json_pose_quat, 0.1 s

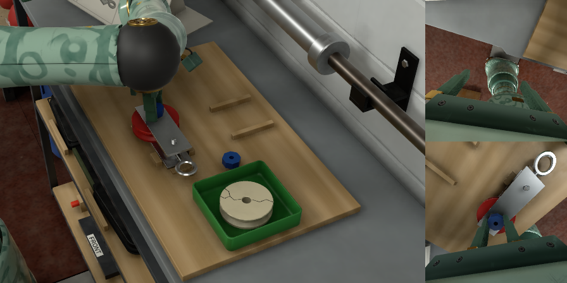R 445 -193 68, 4 1 -100, -65 -76 -3, 31. L 316 146 201, 0 0 -100, 0 -100 0, 110. Camera 14 -1127 909, 38 64 -67, 86 -50 2
{"right": {"position": [0.445, -0.193, 0.068], "rotation": [0.009, -0.938, 0.346, -0.015], "gripper": 0.031}, "left": {"position": [0.316, 0.146, 0.201], "rotation": [0.000, -1.000, 0.000, 0.001], "gripper": 0.110}}

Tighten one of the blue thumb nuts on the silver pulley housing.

{"right": {"rotation": [0.017, -0.819, 0.574, -0.007], "gripper": 0.000}, "left": {"rotation": [0.000, -1.000, 0.000, 0.000]}}
